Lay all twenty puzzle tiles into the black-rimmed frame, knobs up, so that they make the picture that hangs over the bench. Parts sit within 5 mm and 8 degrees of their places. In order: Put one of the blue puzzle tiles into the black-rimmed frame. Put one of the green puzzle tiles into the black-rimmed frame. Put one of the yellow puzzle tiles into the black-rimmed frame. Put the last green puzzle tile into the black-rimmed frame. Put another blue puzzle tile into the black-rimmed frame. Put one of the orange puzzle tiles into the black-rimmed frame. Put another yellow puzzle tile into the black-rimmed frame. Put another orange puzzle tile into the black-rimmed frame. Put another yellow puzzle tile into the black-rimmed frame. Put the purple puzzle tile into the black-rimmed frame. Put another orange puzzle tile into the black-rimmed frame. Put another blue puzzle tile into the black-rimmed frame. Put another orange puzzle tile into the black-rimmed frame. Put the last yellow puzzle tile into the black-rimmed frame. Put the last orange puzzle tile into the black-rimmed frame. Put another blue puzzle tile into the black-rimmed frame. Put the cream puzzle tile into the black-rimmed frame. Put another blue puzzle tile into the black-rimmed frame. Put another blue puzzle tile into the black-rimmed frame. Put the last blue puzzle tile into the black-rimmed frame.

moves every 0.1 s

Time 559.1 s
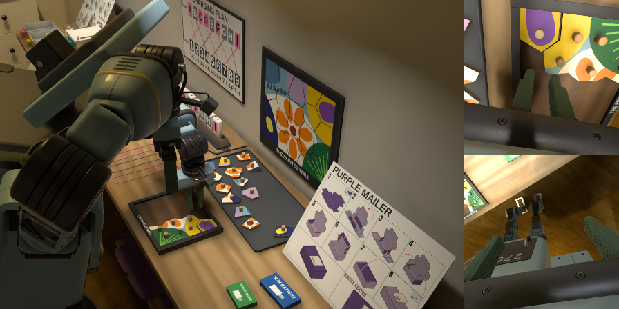C533 R470648462501600501522501402110e446600389 L473755573499600501407499463021e427684632

L527500556503497501500
L528499559503497501500e494488506
L528499559504496502500
L529499559504496502500
L529500559504497501500
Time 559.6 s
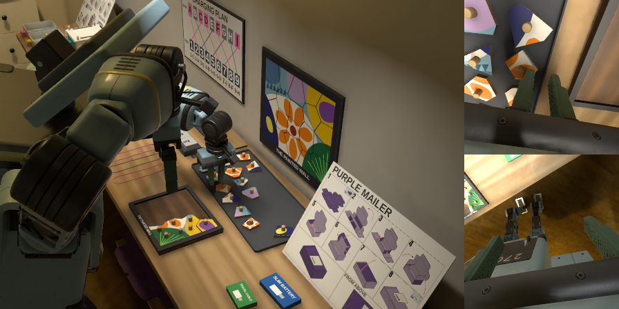C533 R470648462501600501522501402110e446600389 L489755605496600507410499457021e425679634

L527500557503497501500
L526500553503497501500
L521504543503497501500
L514512528
L508513515
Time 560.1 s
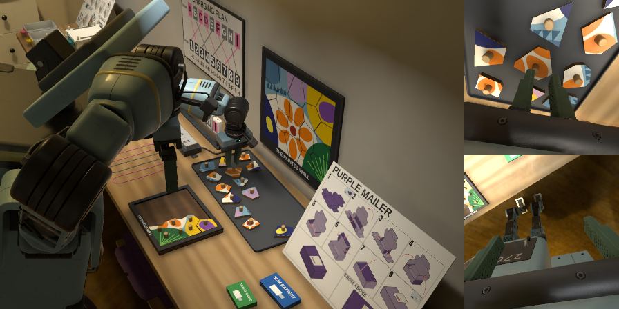C533 R470648462501600501522501402110e446600389 L501757630493599511412499453021e431680631

L503507506
hold
L500500499501500500500
hold
hold
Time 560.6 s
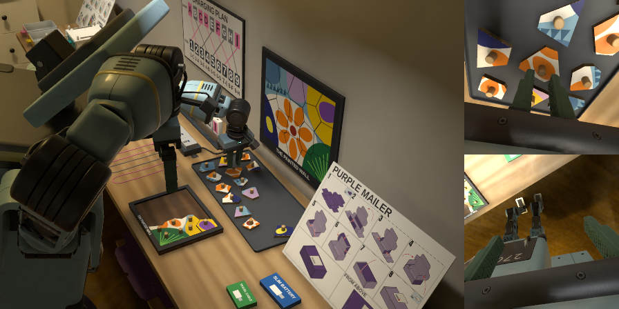C533 R470648462501600501522501402110e446600389 L502759631493599512412500453021e432681630

hold
L500506500
L500511500
L500513500e503502498
L500510500
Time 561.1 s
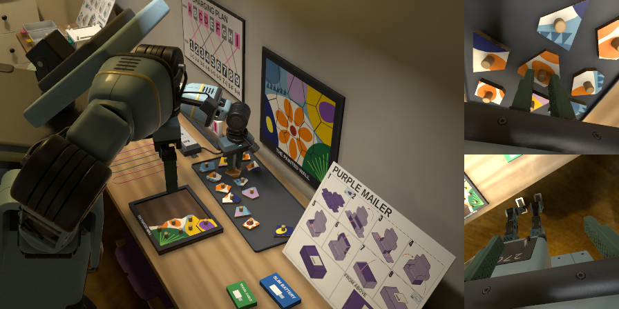C533 R470648462501600501522501402110e446600389 L502763631493599512412499453021e433682629

L500506500
hold
hold
hold
L500500500500500500493
hold
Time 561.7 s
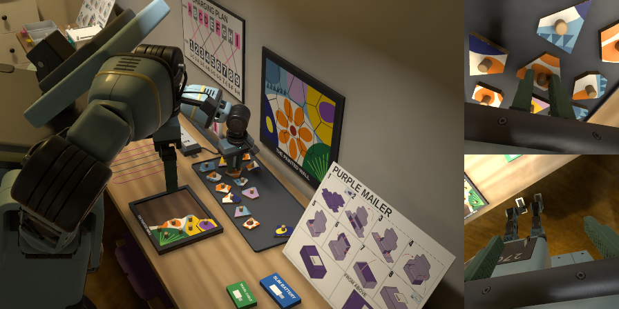C533 R470648462501600501522501402110e446600389 L502764631493599512412500453018e433683629

L500500500
L500500500500500500495
hold
L500500500500500500496
hold
L500500500500500500496
L500495500
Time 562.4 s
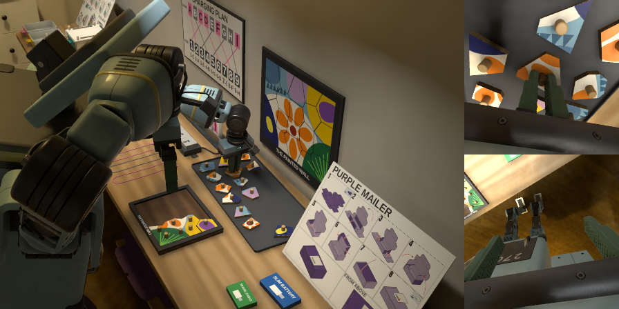C533 R470648462501600501522501402110e446600389 L502764631493599512412500453011e433683629

L500487500
L498479497500499500500
L492476491500497500500
L482481482500493500500
L472491470500488500500
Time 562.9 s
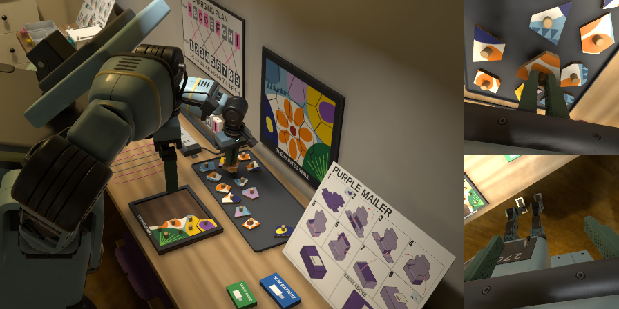C533 R470648462501600501522501402110e446600389 L498754627493599512414500448011e429678633

L463498460500485501500
L458500454500483501500e481498509
L456501452499483500500e483499507
L456501451499482500500e485502505
L455501451499482501500e489504503
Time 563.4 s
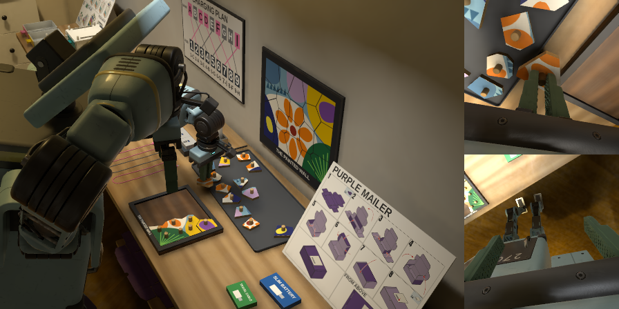C533 R470648462501600501522501402110e446600389 L476754603490599509434501425011e418678637

L455501451499482501500
L455502451499482501500
L456501451499482501500
L458501453500483501500
L460501456500484501500
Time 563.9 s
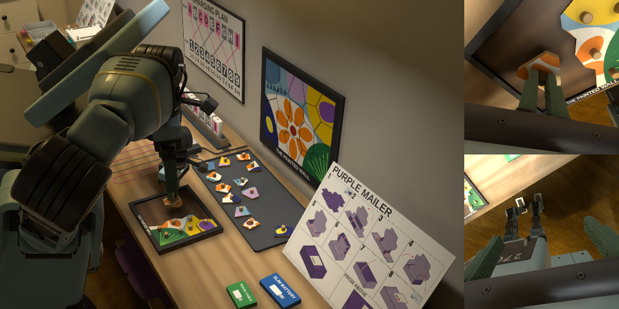C533 R470648462501600501522501402110e446600389 L452754577487599505462500407011e417683637

L468502465499487500500
L478503476499491500500e505509495
L488503487500495500500
hold
hold
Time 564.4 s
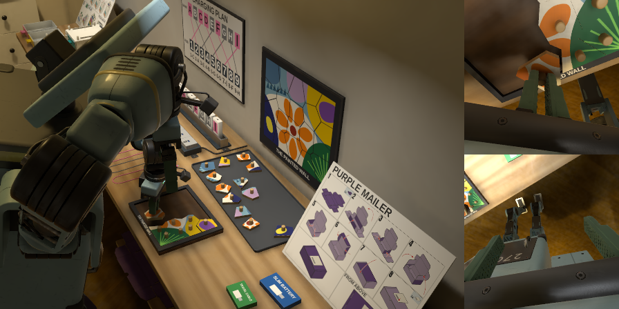C533 R470648462501600501522501402110e446600389 L441755566486599503476499403011e419688634

hold
L500500500
hold
L500504500
L500510500499499501500
L500513500
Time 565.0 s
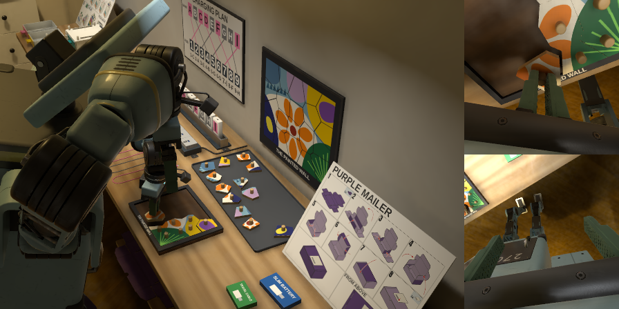C533 R470648462501600501522501402110e446600389 L441757566486599502477499403011e419689634

L500512500500500500500
L500509498
L500506496
L500504495
L501503496
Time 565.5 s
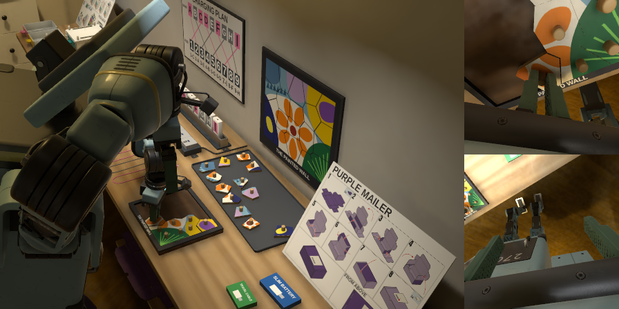C533 R470648462501600501522501402110e446600389 L441761565486599502477499403011e419692633

hold
hold
L500501499500500500510
hold
hold
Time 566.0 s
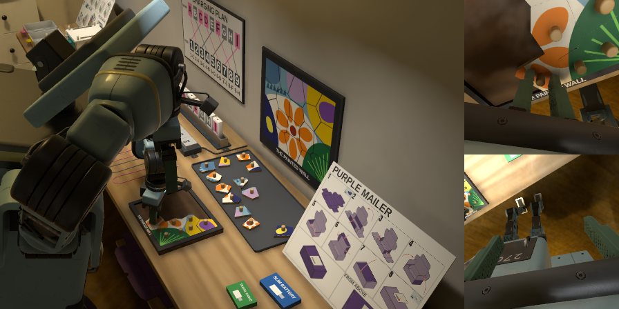C533 R470648462501600501522501402110e446600389 L442762564486599503477499403021e420692632

hold
L500498500
L500491500
L501484501
L504484507
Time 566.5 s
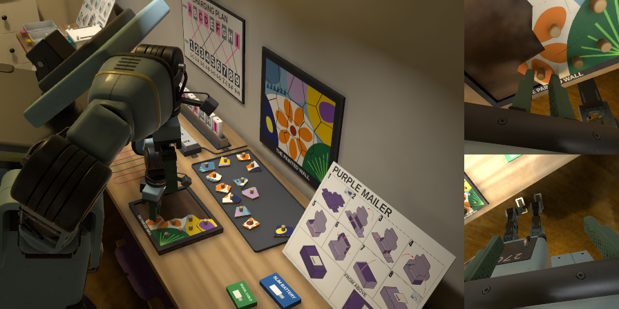C533 R470648462501600501522501402110e446600389 L442757564486599502477499403021e420691633

L509489515
L517494527499500499500
L524498539499499498500
L529500547500499497500
L532500551
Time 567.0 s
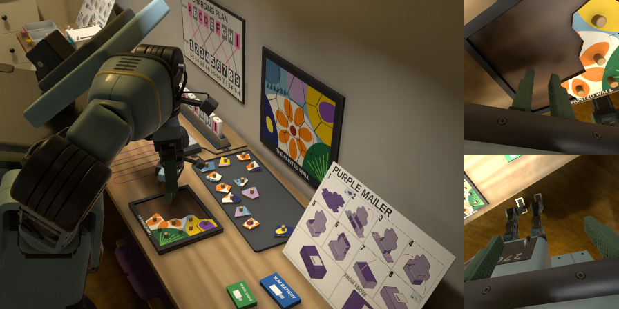C533 R470648462501600501522501402110e446600389 L454755583489599502477499403021e412683638

L533500552500500498500e487484507
L534500552499499497500e491486505
L533500553499499497500
L533500553500500497500
L533499552500500497500
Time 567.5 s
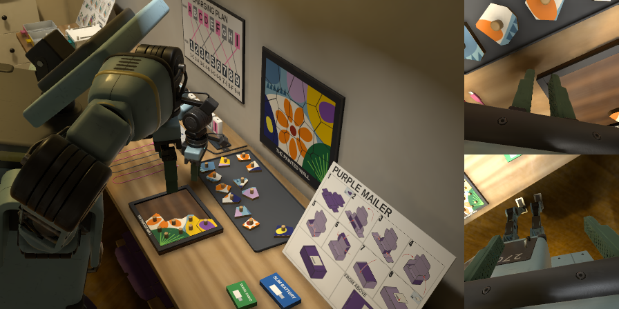C533 R470648462501600501522501402110e446600389 L472755612494600500478499402021e408677641

L533499552500499497500
L533500552500499497500
L533500551500500497500
L531500548500500497500
L528501543
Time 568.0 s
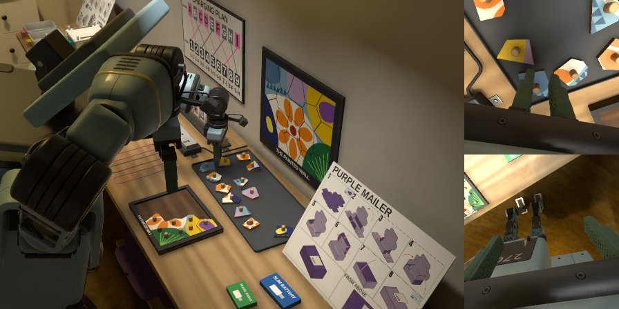C533 R470648462501600501522501402110e446600389 L490755639499600499479499402021e415678638

L521507531501499498500
L513513519
L506511508
L502504502
hold
hold
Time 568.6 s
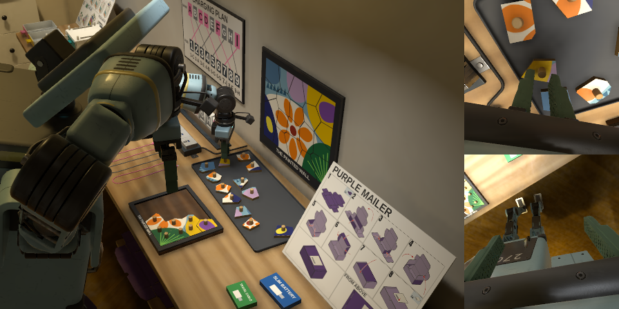C533 R470648462501600501522501402110e446600389 L495759647500600500480500402021e422681635

L500506500e501499500
L500511500e503501499
L500513500
L500510500
L500506500
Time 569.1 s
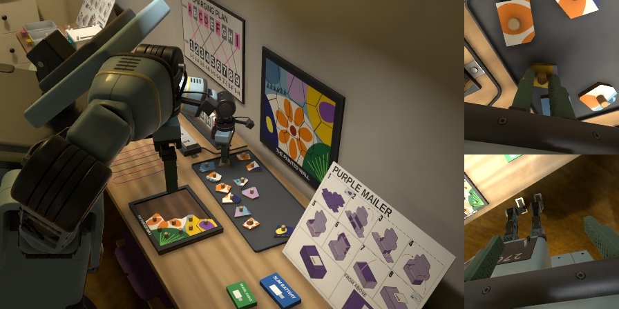C533 R470648462501600501522501402110e446600389 L495764647500600500480500402021e423682634

L500502500
hold
hold
L500500500500500500493
hold
L500500500500500500494
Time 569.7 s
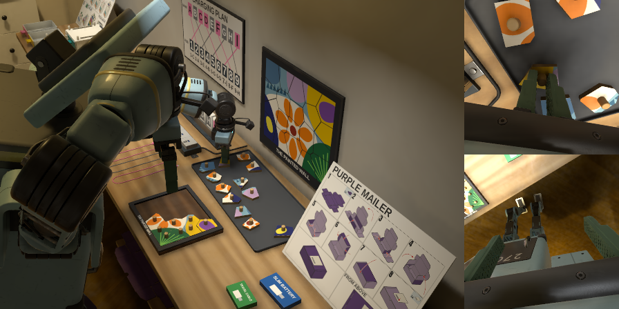C533 R470648462501600501522501402110e446600389 L495764647500600500480500402014e423683634

hold
L500500500500500500496
hold
L500499500500500500496
L500492500
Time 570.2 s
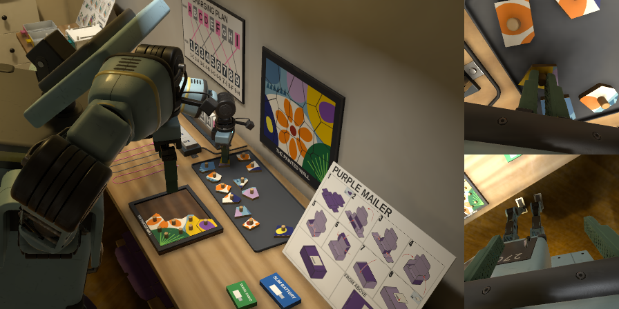C533 R470648462501600501522501402110e446600389 L495764647500600500480500402010e423683634

L500483499500501500500
L499477494500506500500
L497477487500512500500
L494486475500523500500
L491495465500533500500
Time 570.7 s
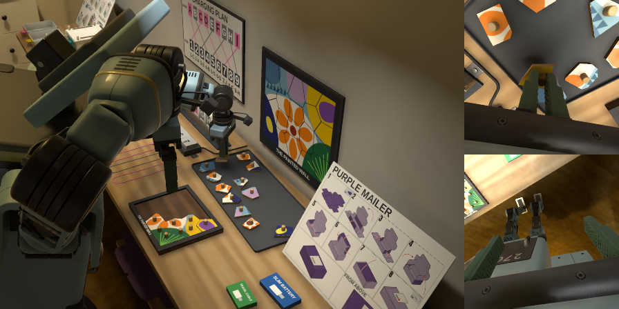C533 R470648462501600501522501402110e446600389 L493755639500600500455500411010e419678637

L489500457500540500500
L489500453500543500500e495496502
L489500452500545501500e499496501
L489500452499545501500e501499500
L487502452499545501500e503502499
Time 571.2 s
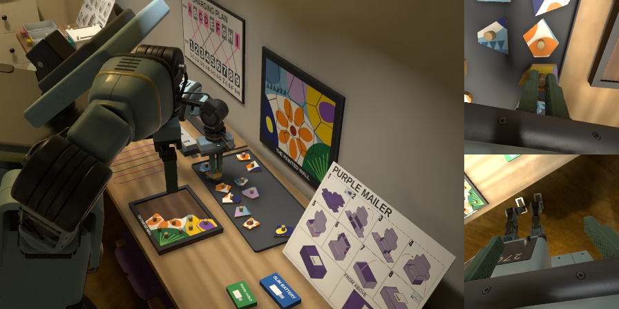C533 R470648462501600501522501402110e446600389 L487755613500600500404500472010e417677638

L488500452500545500500
L489500452500545500500
L489500451500545500500
L489500452500545500500
L488501452500544501500e519502491
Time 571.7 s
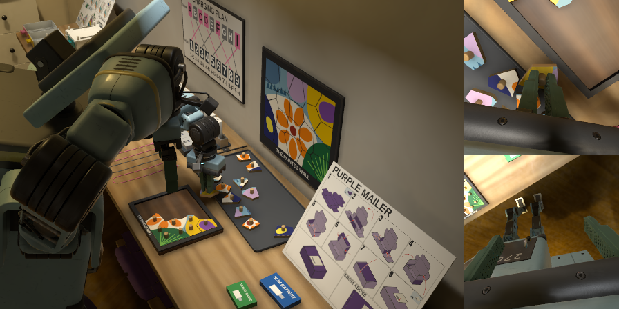C533 R470648462501600501522501402110e446600389 L480755587501600500416501555010e422680636

L489500455500541501500
L491500460500537500500
L493502471499528500500
L496503482499517500500
L498503492500508500500
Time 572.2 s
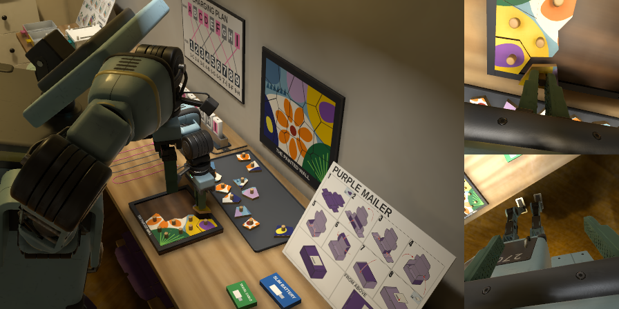C533 R470648462501600501522501402110e446600389 L476755571500600499455501589010e430681631

L499501498500502500500
L500500500
hold
L500501500
L500506500
L500512501
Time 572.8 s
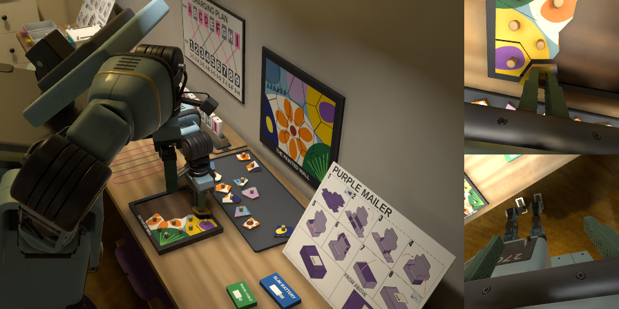C533 R470648462501600501522501402110e446600389 L476757571500600499455501589010e431682631

L500513501
L500511500
L502507498501500500500
L504504497
L503503498
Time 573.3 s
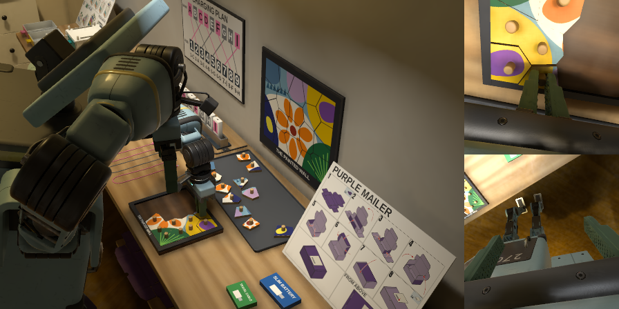C533 R470648462501600501522501402110e446600389 L477762570500600500455500589010e432685629

L501503498
hold
hold
hold
L501501499499500500510
hold
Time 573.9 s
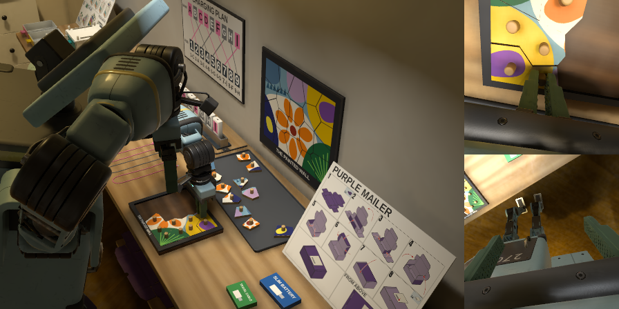C533 R470648462501600501522501402110e446600389 L477762570500600500455500589013e432685629

hold
hold
L500498500
L500491500
L501484501
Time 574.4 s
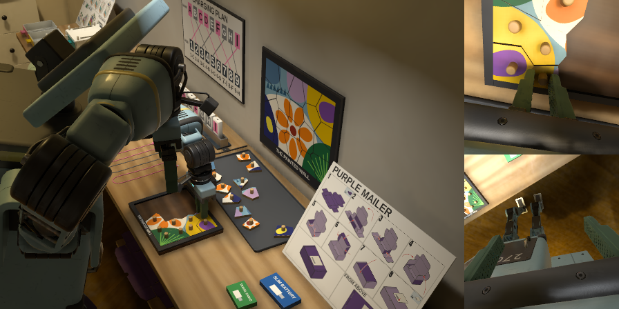C533 R470648462501600501522501402110e446600389 L477761570500600499455501589020e432684629

L506483505
L514487512
L528494523
L541498533500499500500e509492497
L550499539
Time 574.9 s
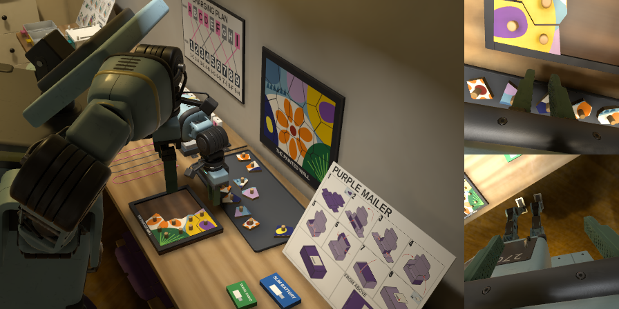C533 R470648462501600501522501402110e446600389 L489756579500600499455501589020e434680629

L553499542500499500500
L551499541
L545501536500499500500
L533507526
L521514517501499499500
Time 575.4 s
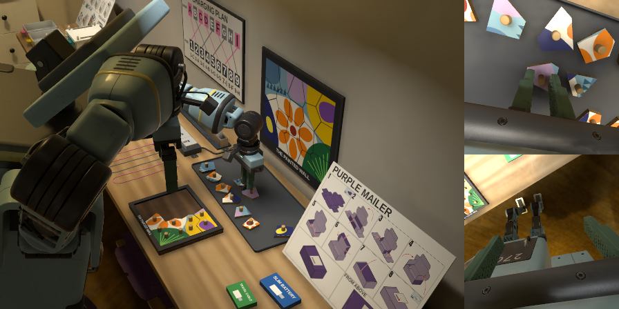C533 R470648462501600501522501402110e446600389 L514757599499600499453501588020e443681622

L510511508
hold
hold
hold
L499506500
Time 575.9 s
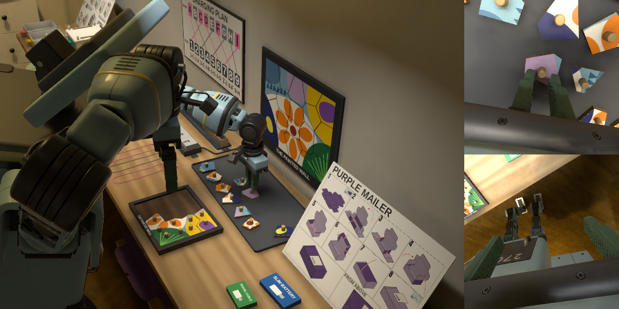C533 R470648462501600501522501402110e446600389 L516759601500600500453500588020e445682620

L500511500
L500513500
L500510500
L500506500
hold
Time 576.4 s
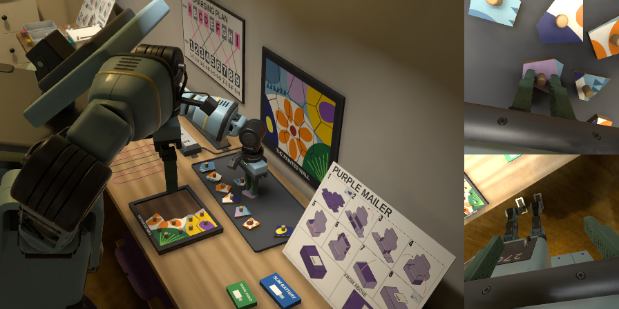C533 R470648462501600501522501402110e446600389 L516764601500600500452500588020e445685619

hold
hold
L500500500500500500493
hold
L500500500500500500493
L500500500500500500495
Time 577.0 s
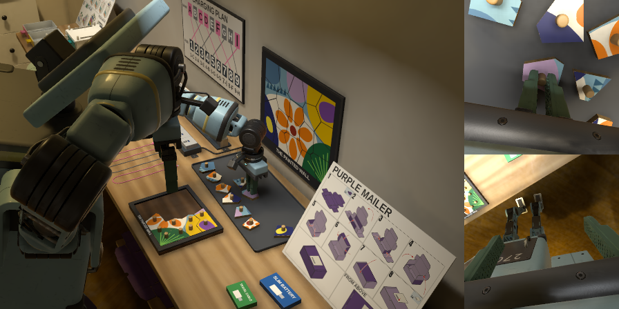C533 R470648462501600501522501402110e446600389 L516764601500600500452500588011e445685619

L500500500500500500496
hold
L500496500500500500496
L500487500e500491503
L497479498500497500500e497487507
L491476496500492500500e492487511
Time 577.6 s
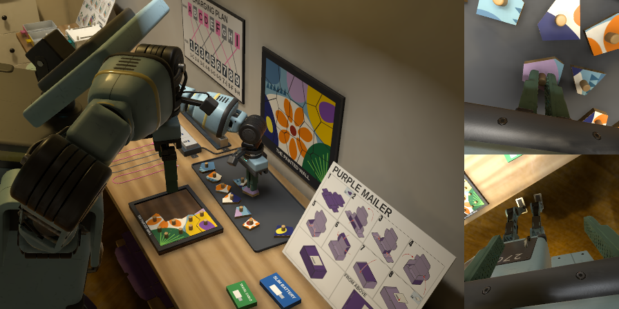C533 R470648462501600501522501402110e446600389 L516759600501600500451500587010e444682621

L479482491500482501500e486491515
L467491486500470500500e479495518
L458499481500462500500e473507518
L455501479499459501500e469521515
L454501479499458501500e466532510
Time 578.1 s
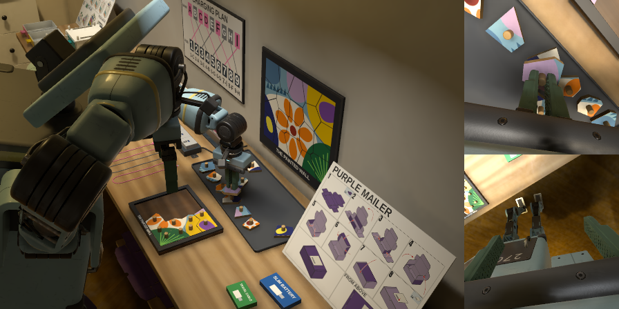C533 R470648462501600501522501402110e446600389 L498755592500600500412500548010e432683630

L453500479500456500500e464536505
L453500479500455500500e467530503
L455501480500457501500
L461502482500462501500
L472503487500473500500
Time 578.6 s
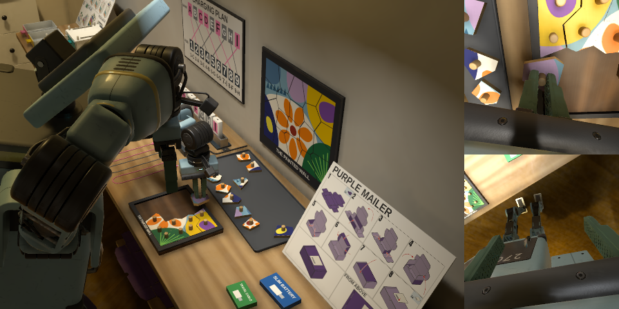C533 R470648462501600501522501402110e446600389 L474754581500600500404500472010e416695632

L483504492500484501500
L493502496499493501500
L499501499
hold
hold
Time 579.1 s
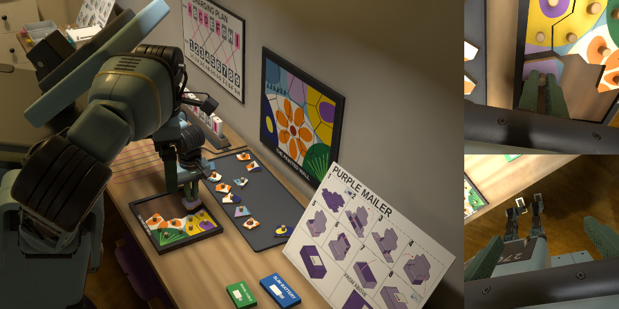C533 R470648462501600501522501402110e446600389 L469756579499600499409499458010e414696633

L500506500
L500512500501500499500
L500514500
L501512500
L502507500
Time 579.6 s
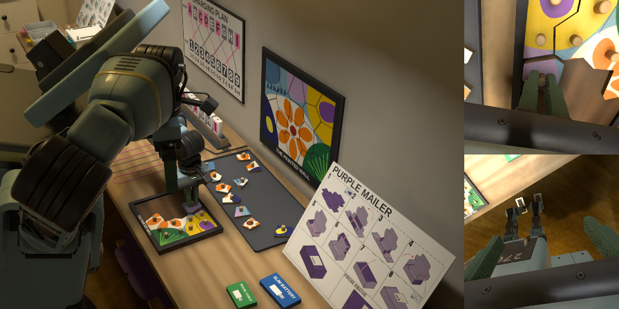C533 R470648462501600501522501402110e446600389 L469761579500600500409500458010e413698632

L503504499
L503503498
L502503498
hold
hold
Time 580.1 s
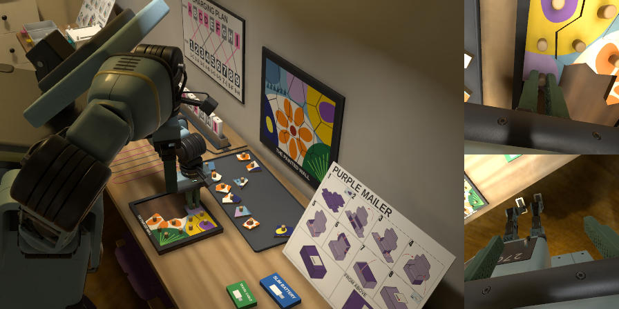C533 R470648462501600501522501402110e446600389 L470762579500600500409500458010e414699631

L501501499500500500510
hold
hold
hold
L499495500
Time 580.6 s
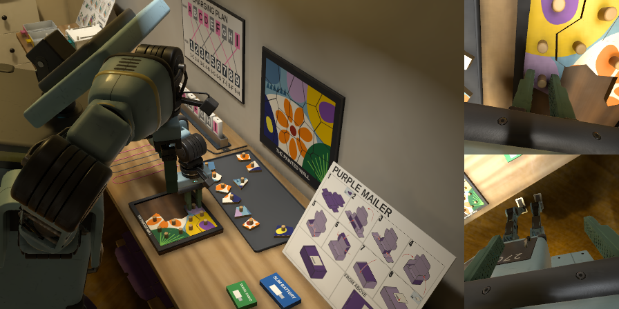C533 R470648462501600501522501402110e446600389 L470762579500600500409500458020e414700631

L499487500
L503482504
L508485511500501500500
L518490524500503500500
L529496539499504500500
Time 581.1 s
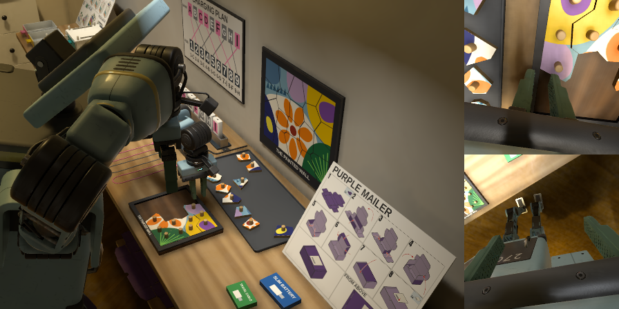C533 R470648462501600501522501402110e446600389 L474756584500600500408500460020e415696633

L536499548499505500500
L538500551500506500500
L532503543500505500500
L522511529500503500500
L512513516
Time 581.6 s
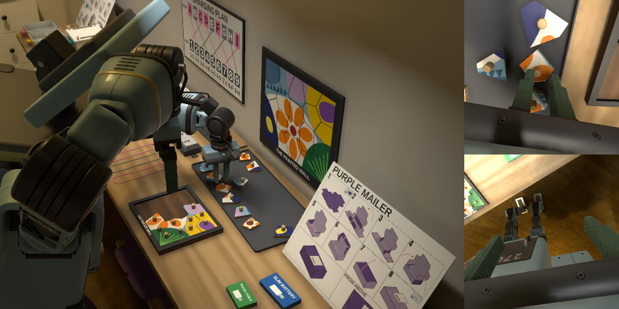C533 R470648462501600501522501402110e446600389 L491758607499600499405499468020e419693632

L505507506
hold
hold
hold
L499506500
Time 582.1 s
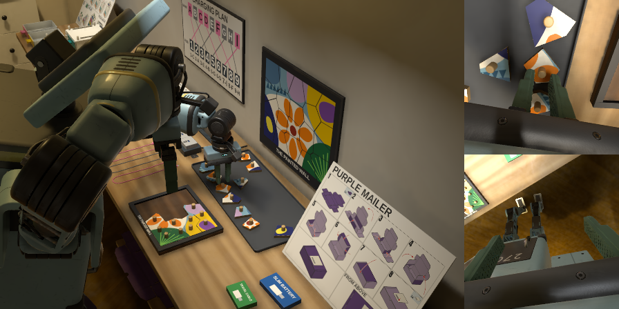C533 R470648462501600501522501402110e446600389 L493759608500600499405500468020e420694632

L500511500
L500513499
L500510499
L500506500
L500502500
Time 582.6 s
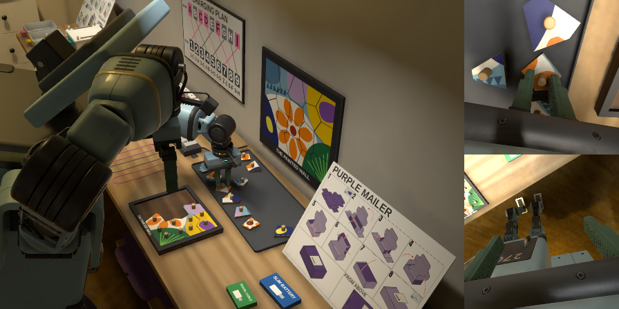C533 R470648462501600501522501402110e446600389 L493764608500600499405500468020e420696631

hold
hold
L500500500500500500493
hold
L500500500500500500494
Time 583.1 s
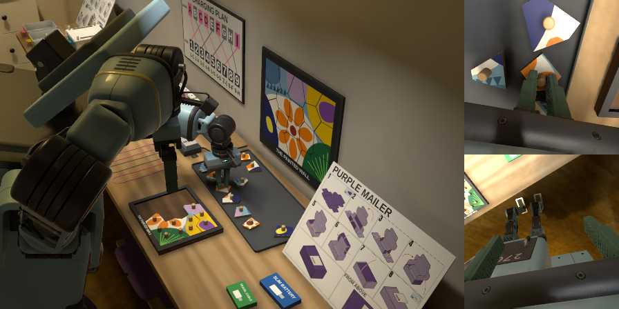C533 R470648462501600501522501402110e446600389 L493765608500600499405500468011e420696631

hold
L500500500500500500496
hold
L500498500500500500496
L500491500
L500483500
L497478498500495500500
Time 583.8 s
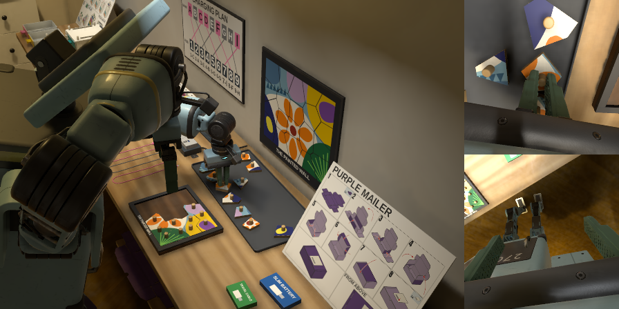C533 R470648462501600501522501402110e446600389 L493761608500600499405500468010e420695631

L494478494500488500500
L489486488500478500500e494495504
L485495483500468500500e493499503
L481500480500461500500
L479501478500457500500
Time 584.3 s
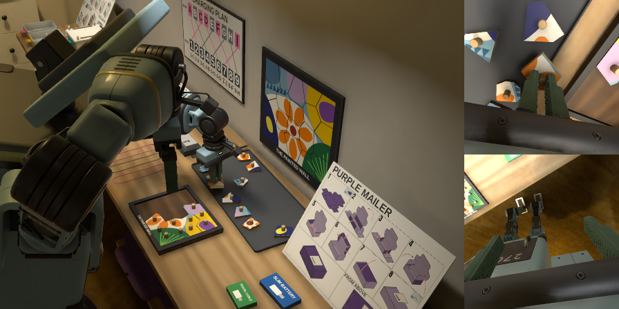C533 R470648462501600501522501402110e446600389 L486755601500600500430500429010e416693633

L479500477500456500500
L479500478500456500500
L479501478499456500500
L480501478499455500500
L479500477499455501500
